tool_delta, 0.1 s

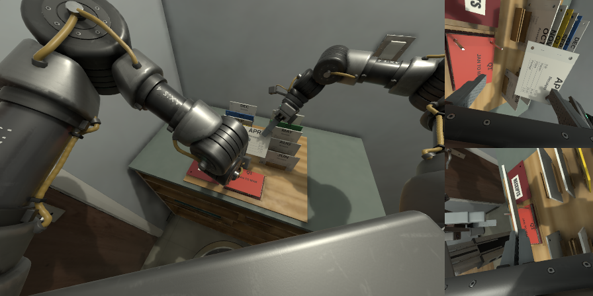R 162 402 398, -58 74 -34, 28 57 77, 3. L 71 424 307, 37 70 61, 24 -71 66, 110. Base. Camera 610, 0 78 63, 100 0 0

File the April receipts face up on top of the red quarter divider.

R468473525514501506497 L500500500 B500500500
